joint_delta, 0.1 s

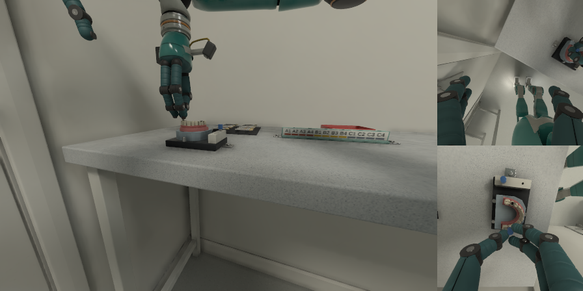R joints 126 31 -74 71 103 -98 -95, 528 40 74, -8 -1 -100, -96 28 7, 0, tips 0 -10 146, 12 10 147, -12 4 145. L joints 162 -17 111 106 61 100 -146, 452 231 193, 0 0 -100, 0 -100 0, 126, tips 0 75 145, 12 -74 147, -12 -74 147. Torso joints 367. Base. Camera 186 -9 79, 96 -10 -24, -11 -99 0

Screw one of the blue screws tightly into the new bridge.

R499518491513516522789501t500505498i500494498m500500500 L499499501501501499500500 B500500500
